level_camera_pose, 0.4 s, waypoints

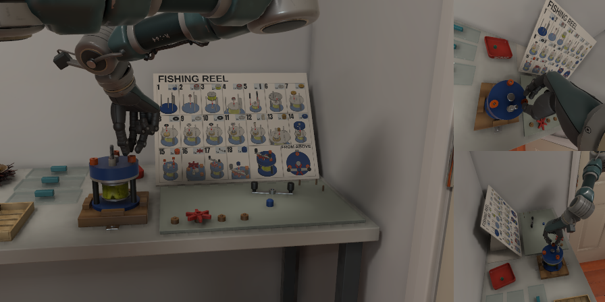R -192 217 842, -4 100 -2, 36 4 93, 14, tips 15 32 124, 24 61 125, 6 62 125, -10 40 66, -22 39 59. Base. Camera 361, 0 26 97, 100 -1 0
R452554461496600498536504593014t500500500i500500500m500500500r500500500l500500500 B500500500

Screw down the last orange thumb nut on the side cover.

R452554460491599495468502595014m500499500
